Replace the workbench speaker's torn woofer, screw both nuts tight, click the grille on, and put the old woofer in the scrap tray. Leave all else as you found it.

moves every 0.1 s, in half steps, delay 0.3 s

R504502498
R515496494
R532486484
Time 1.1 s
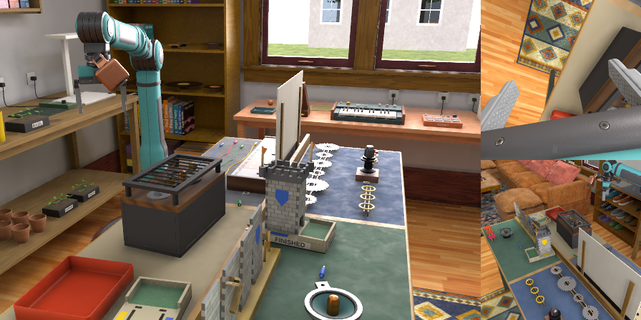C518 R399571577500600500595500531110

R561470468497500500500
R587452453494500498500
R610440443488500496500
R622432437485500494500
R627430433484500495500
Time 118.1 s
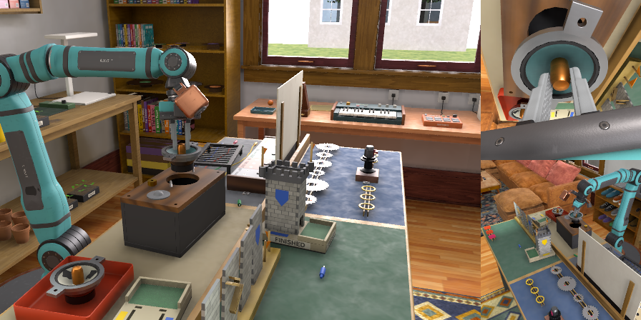C518 R459593552504596472599500512023

R500568500
R502566501
R502560501
R503540500
hold
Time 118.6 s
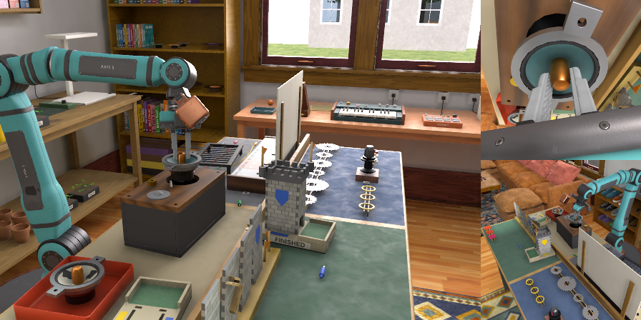C518 R459601552503596471599501512023

hold
hold
hold
R502502501
R502506501
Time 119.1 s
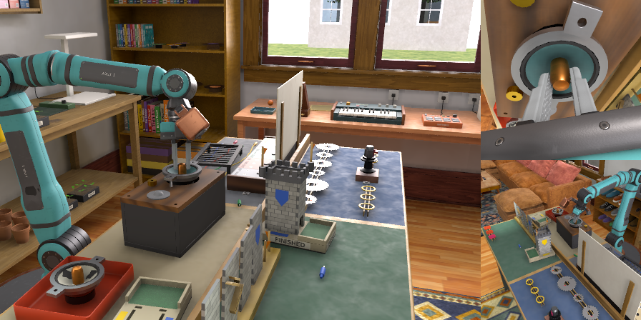C518 R459607552503596471599501512023

R502510501
R503514500
R503516500
R503518500
R502518501
R502518501
R502516501
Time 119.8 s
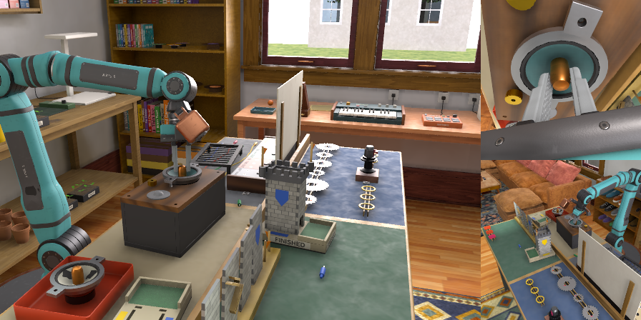C518 R459609552503596471599501512023

R502516501
R503516500
R503516500
R503512500
R502502501
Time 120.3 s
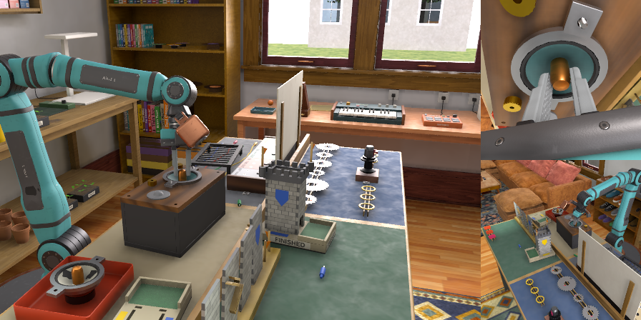C518 R459612552503596471599501512023

hold
hold
hold
R503502500
hold
R503504500500500500512
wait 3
R503494500
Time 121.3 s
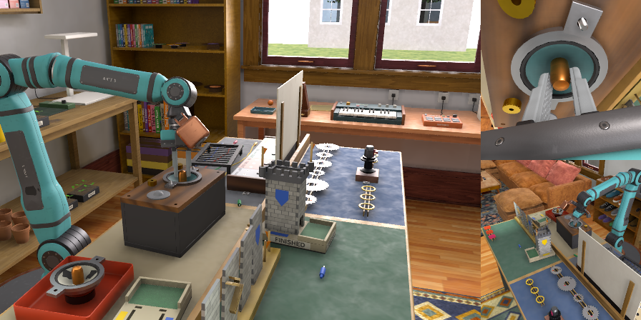C518 R459613552503596471599500512033

R503478500
R501462498
R498456496499498502500
R493460492499490504500
R490474490498466506500
R485486486498440509500
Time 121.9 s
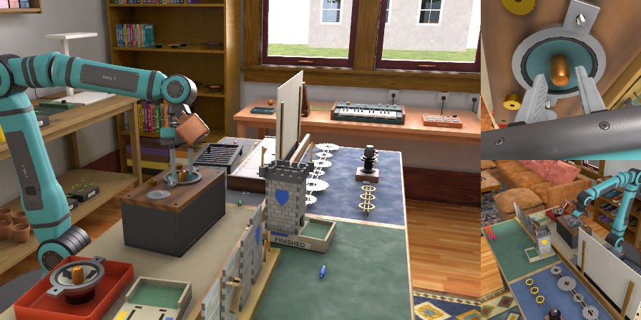C518 R459610552503596471599500512035

R479496484499414512500
R473498480499398514500
R468500476501390518500
R466502475503386520500
R464502475504384521500
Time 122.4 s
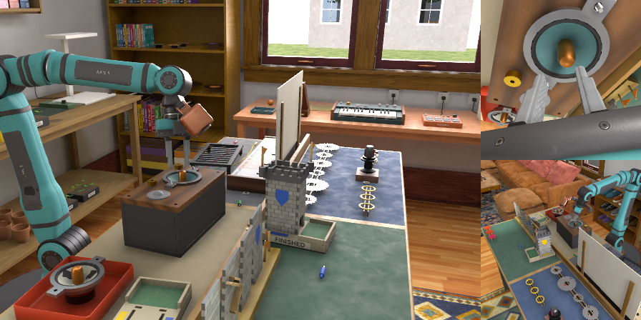C518 R456604550506596471593505537035

R462504477508384523500
R460502477510384523500
R460502477514386525500
R460502477515390526500
R463502480516400525500
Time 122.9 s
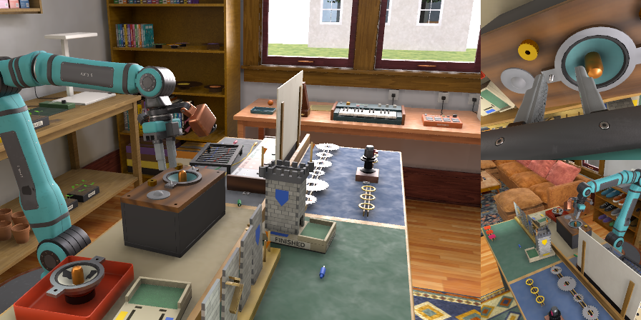C518 R449604545512597481541512590035

R469502484514418521500
R478502489511440516500
R488502493
R495502496504484505500
hold
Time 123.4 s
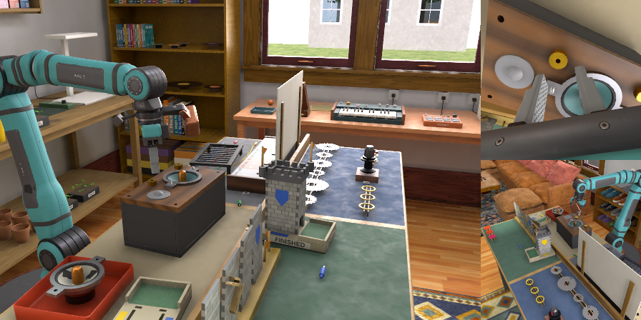C518 R441604541504600497471504596035

hold
hold
hold
R503518500
R503532500
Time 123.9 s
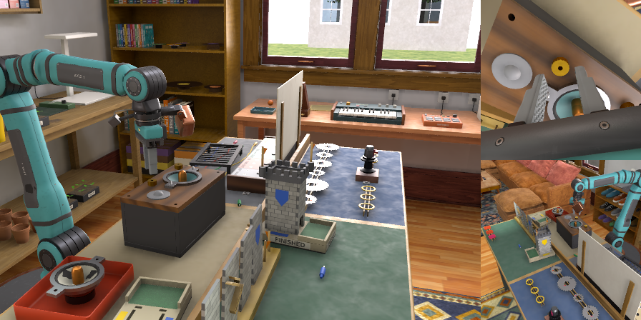C518 R439604540500600500456500590035

R503544500
R503546500
R503542500
R503536500
R503524500
hold
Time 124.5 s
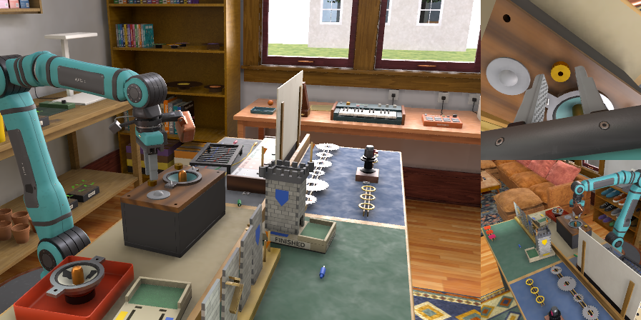C518 R440609540500600500456500590035

hold
R502504501500500500477
hold
hold
hold
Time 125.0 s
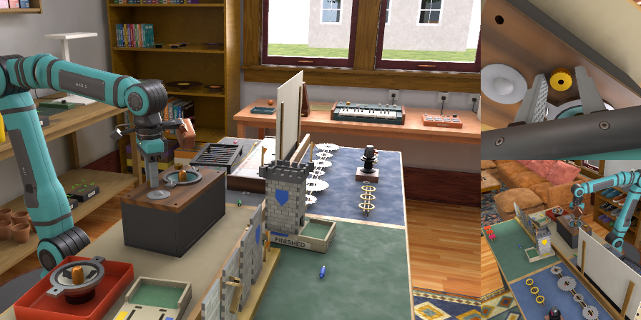C518 R440613540500600500457500590035

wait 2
R503486500500474500500
R503468500500446500500
R508460499500418500500
R515462496499404502500
R525476496499396502500
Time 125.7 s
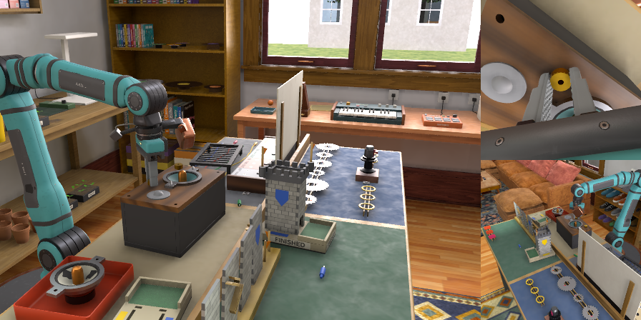C518 R440613540500600500452500588022

R532488494499390502500
R535496494500386500500
R538500493502386501500
R538502493502386501500
R539502494499386502500
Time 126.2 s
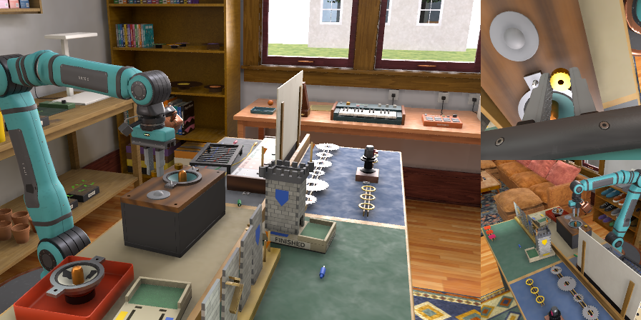C518 R443606540500600500408500540022

R538502493500388500500
R535504494500394500500
R526510495500418500500
R520516497500446500500
R513514500499472502500
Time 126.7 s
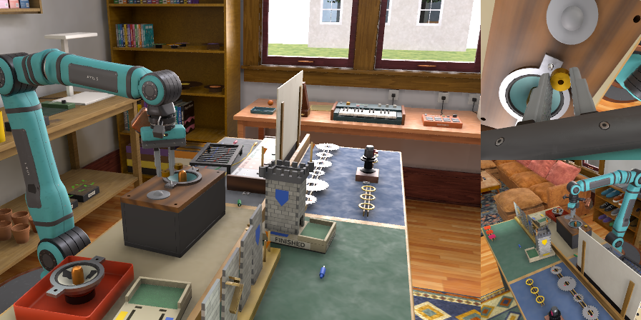C518 R450606538500600500406500465022

R507510500
hold
R503504500500498500500
hold
hold
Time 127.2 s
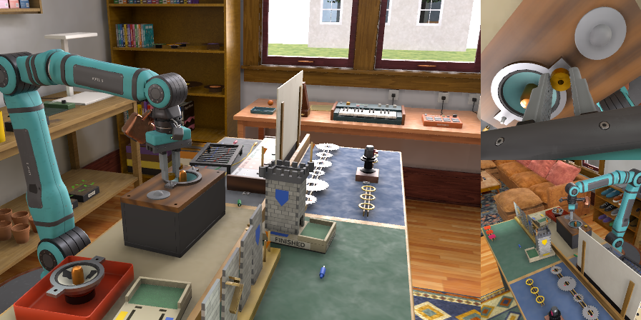C518 R453608538500600500422500438022

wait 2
R502506501
R502512501
R502516501
R500518500
R501518498
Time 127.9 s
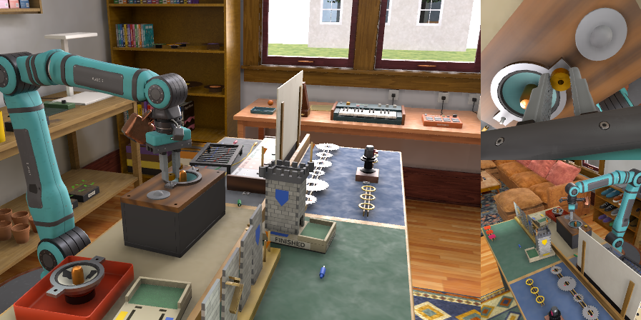C518 R453608538500600500422500437022

R501516498
R502502501
hold
hold
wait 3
R503504500500546500500
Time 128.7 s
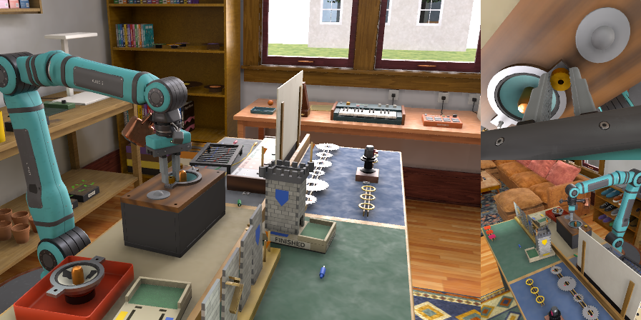C518 R453610538500600500422500437022

R503504500500592500500
R503504500500632500500
R503504500500648500500
R503504500500654500500
R503504500500654500500
R503504500500656500500
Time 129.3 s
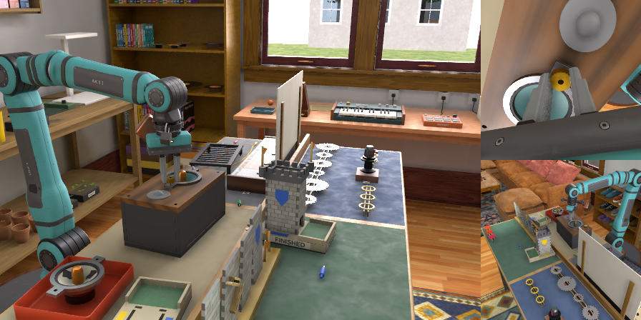C518 R453610538500600500402500479022

R503504500500656500500
R503504500500656500500
R503504500500656500500
R502504501500656500500
R502504501500656500500
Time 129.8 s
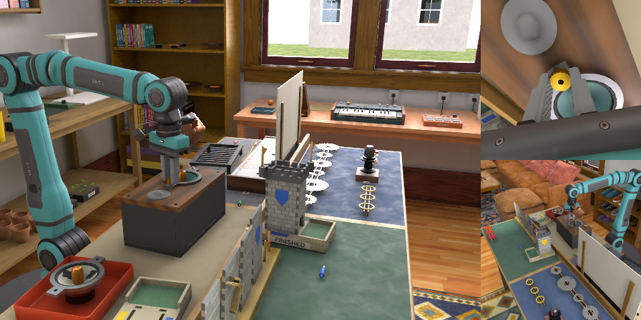C518 R453611538500600500432500574022

R502504501500656500500
R502504501500656500500
R502504501500656500500
R502504501500656500500
R502504501500656500500
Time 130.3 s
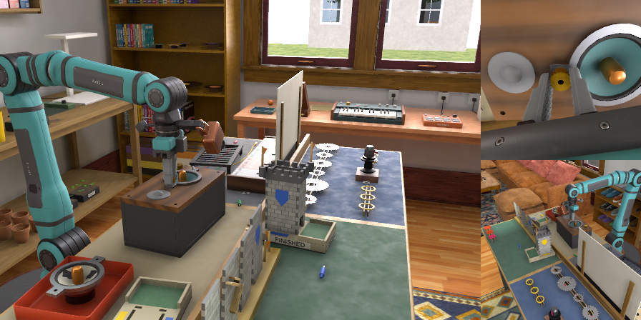C518 R453611538500600500530500595022

R503504500500656500500
R503504500499656502500
R503504500500656500500
R503504500502654501500
R503504500502654501500
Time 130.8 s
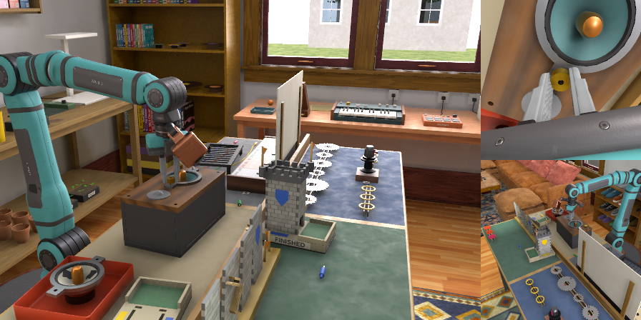C518 R453611538501600500598499522021

R503504500502656501500
R503504500500656500500
R503504500500656500500
R503504500500648500500
R503504500502610501500
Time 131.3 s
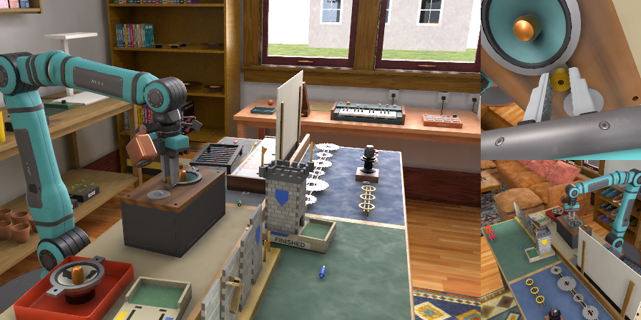C518 R453611538501600500568500427021

hold
hold
R502504501500508500500
hold
hold
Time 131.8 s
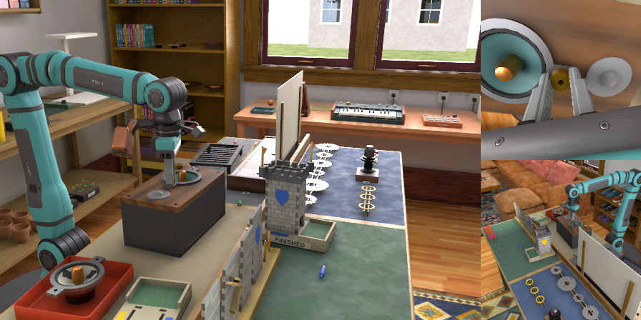C518 R453611538500600500497500400021

hold
R503504500500500500510
hold
hold
hold
R502502501500492500500
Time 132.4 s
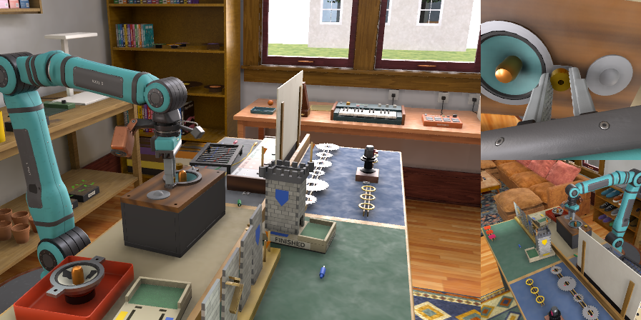C518 R453611538500600500495500400030

R502502501500454500500
R502502501500408500500
R502502501500372500500
R503504500500354500500
R503504500499348502500
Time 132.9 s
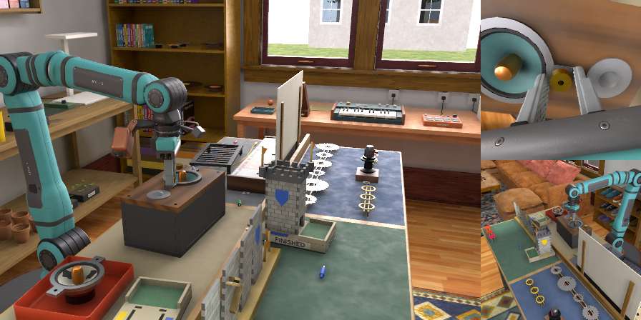C518 R453611538501600500506500400031

R503502500499344502500
R502502501500344500500
R502502501500344500500
R502502501500344500500
R502502501498344499500
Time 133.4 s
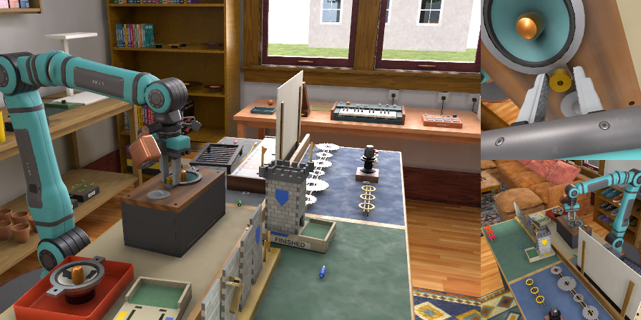C518 R453611538500600500586500449031

R503502500501344498500
R501502498501344498500
R501502498500344500500
R503502500500344500500
R502502501500344500500
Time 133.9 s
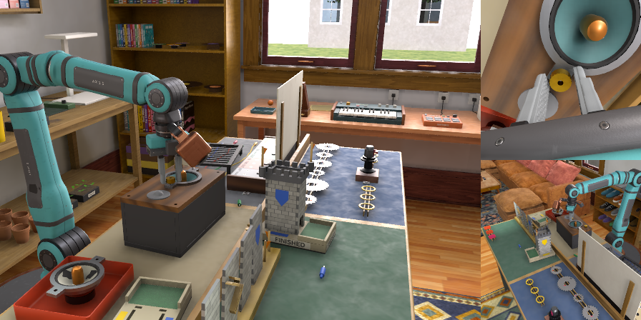C518 R453611538500600500587500549031

R502502501500344500500
R502502501500344500500
R503502500500344500500
R503502500502346501500
R503504500502346501500
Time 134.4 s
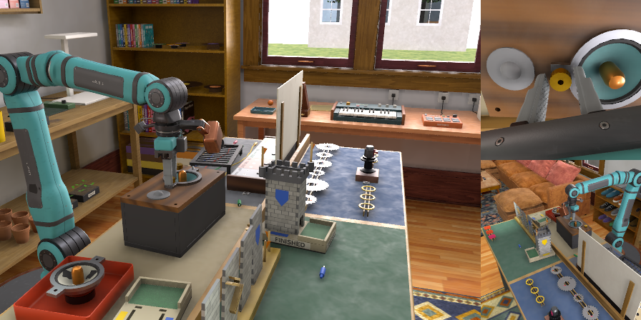C518 R453611538500600500501500600031

R503504500502344501500
R503502500500344500500
R502502501500344500500
R502502501499352502500
R502502501499390502500
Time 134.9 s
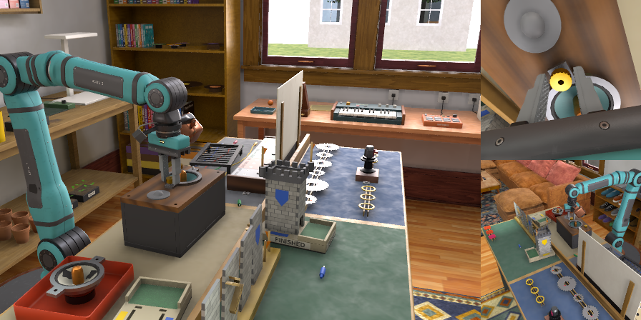C518 R453611538500600500414500551031

hold
hold
R503502500502492501481
hold
hold
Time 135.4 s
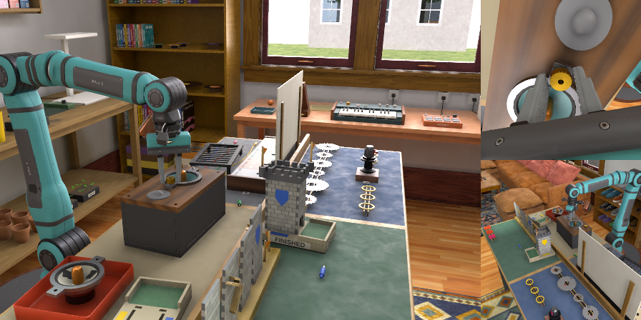C518 R453611538500600500403500476031

hold
R503504500500508500500
R503504500500548500500
R503504500500592500500
R503504500500630500500
R503504500500646500500
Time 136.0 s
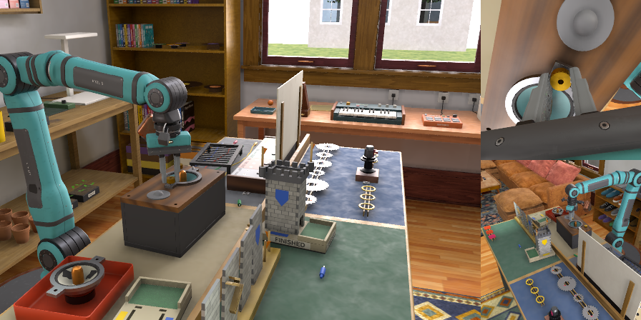C518 R453611538500600500403500474023

R503504500500652500500
R503504500500654500500
R503504500500656500500
R503504500500656500500
R502504501500656500500
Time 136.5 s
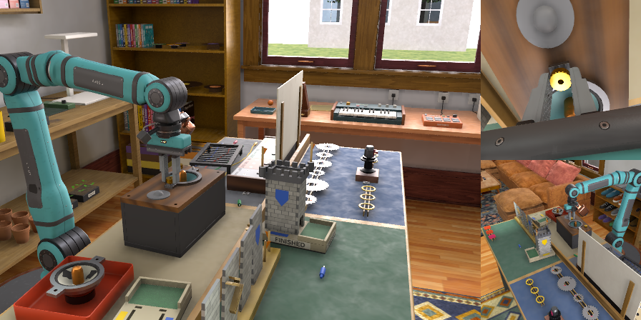C518 R453611538500600500413500549023

R502504501500656500500
R502504501500656500500
R502504501500656500500
R502504501500656500500
R502504501500656500500
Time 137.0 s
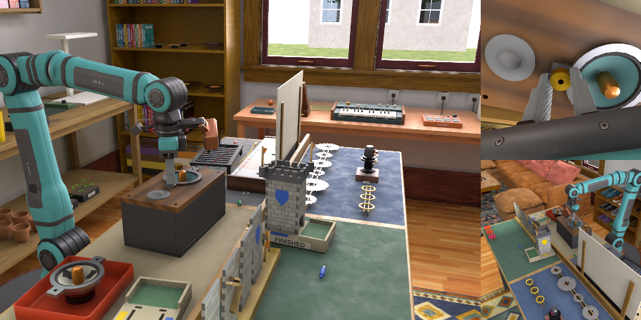C518 R453611538500600500499500600023

R502504501500656500500
R502504501500656500500
R502504501500656500500
R502504501500656500500
R502504501500656500500
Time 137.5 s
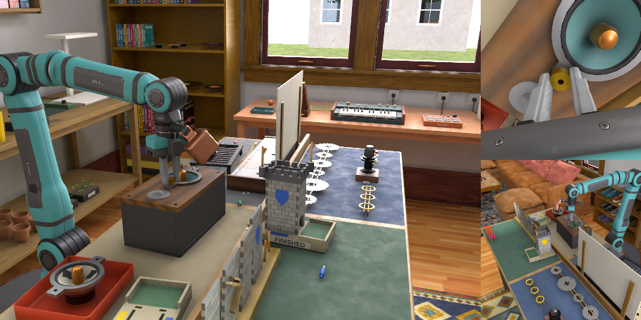C518 R453611538500600500586500551023

R502504501500656500500
R502504501500656500500
R502504501500656500500
R503504500500656500500
R503504500500648500500
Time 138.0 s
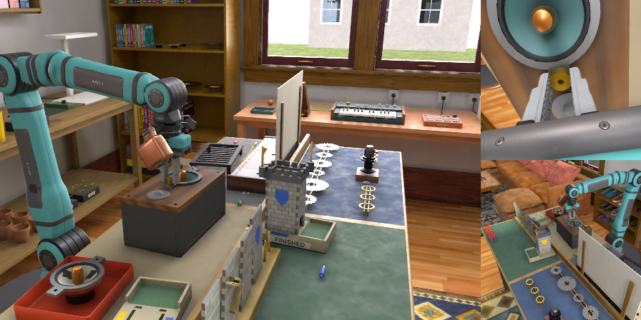C518 R453611538500600500587500451023

R503504500500608500500
R503504500500564500500
hold
hold
hold
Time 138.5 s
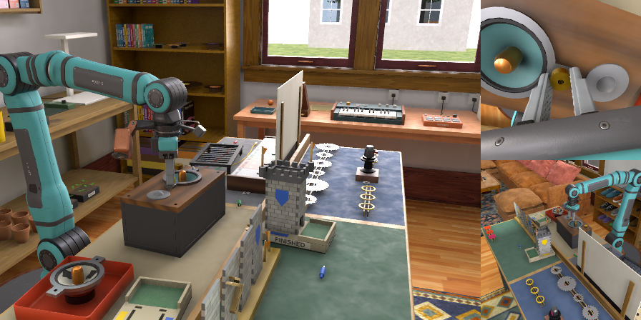C518 R453611538500600500506500400023

hold
R503504500500500500510
R503504500500500500508
hold
R502502501
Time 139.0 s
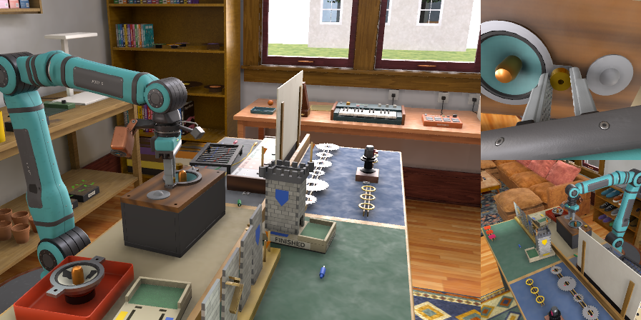C518 R453611538500600500495500400023

R502502501500492500500
R502502501500454500500
R502502501500408500500
R503502500500370500500
R503502500498352499500
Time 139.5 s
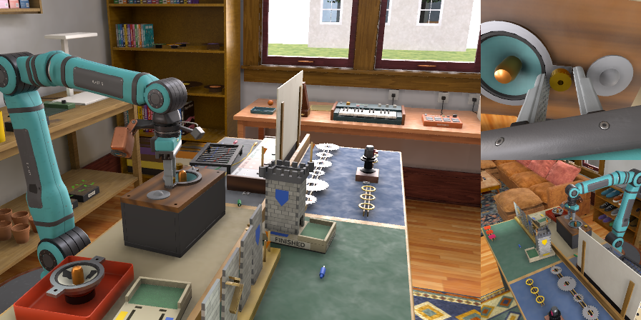C518 R453611538500600500495500400031

R503502500498346499500
R502502501498346499500
R502502501500344500500
R502502501500344500500
R503502500500344500500
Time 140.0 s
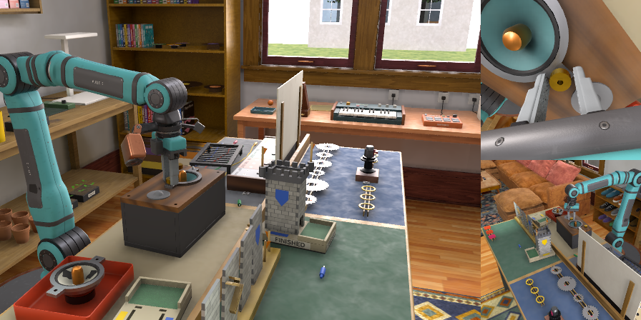C518 R453611538500600500566500425031

R503502500500344500500
R503502500498344499500
R502504501500344500500
R502504501500344500500
R502502501500346500500
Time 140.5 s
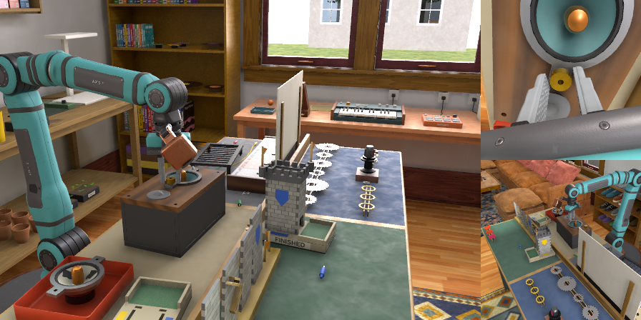C518 R453611538500600500598500520031

R503502500501346498500
R503502500501344498500
R501502498500344500500
R503504500500344500500
R502502501500344500500
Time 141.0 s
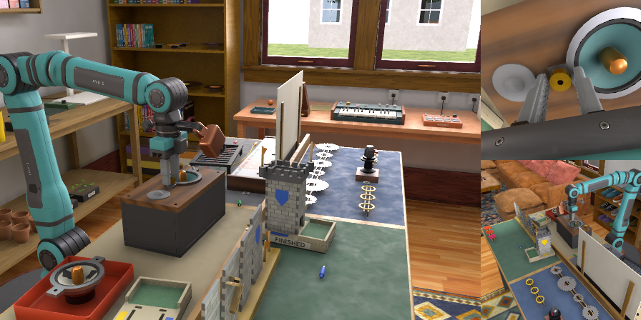C518 R453611538500600500532500595031

R502504501502344501500
R502502501500344503500
R503502500499344502500
R503502500500344500500
R503502500500352500500
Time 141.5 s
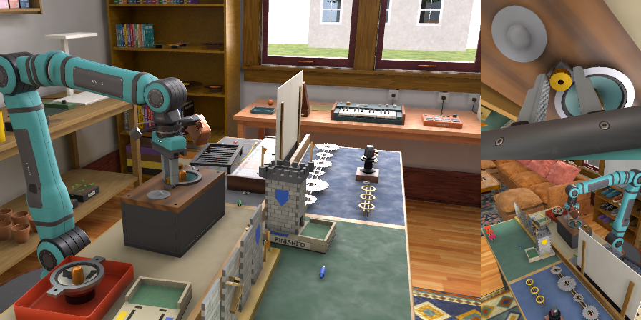C518 R453611538501600500434501575031

R503504500502392501500
R503504500499436502500
hold
R502502501499492502481
hold
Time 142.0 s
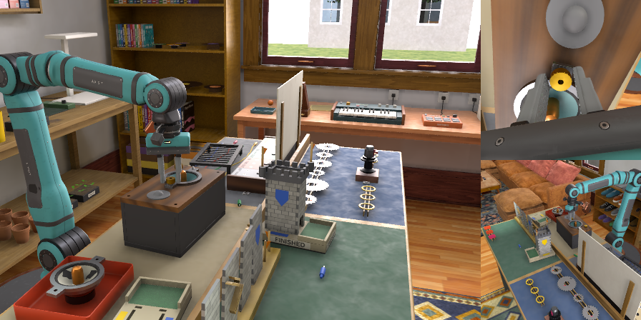C518 R453611538501600500401501485031

hold
hold
R502502501500508500500
R502502501500546500500
R502502501500592500500
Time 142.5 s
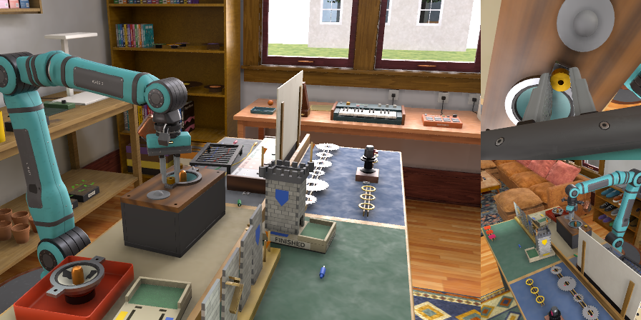C518 R453611538500600500403500474022

R502502501500630500500
R502502501500646500500
R502502501501652498500
R502502501501654498500
R503502500501656498500
